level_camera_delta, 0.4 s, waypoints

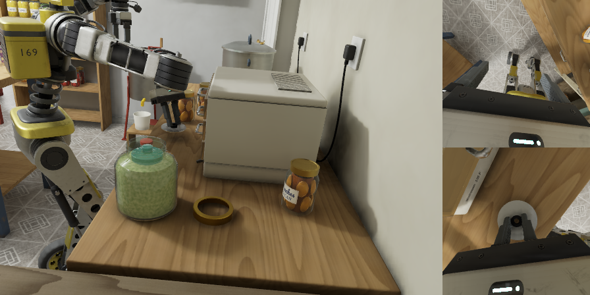R -133 401 1086, 28 92 -29, -74 2 -67, 23. L -397 197 1433, 0 100 0, 59 0 -80, 110. Base. Camera 459, 3 41 91, 100 -8 0

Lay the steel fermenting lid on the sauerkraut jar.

R498413409511551504478 L500500500 B500500500
